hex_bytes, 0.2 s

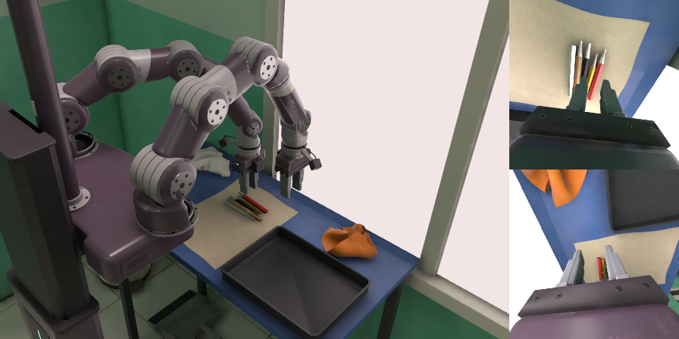R 115 901 1188, 0 100 -1, -69 -1 -73, 40. L -4 975 1294, 1 100 -1, 68 0 73, 26. Base. Camera 1041, 1 58 82, 100 -1 0

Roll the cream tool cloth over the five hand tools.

6BC7498F28008008009B38EC8E27F57FC7FA7FFAA8800800800
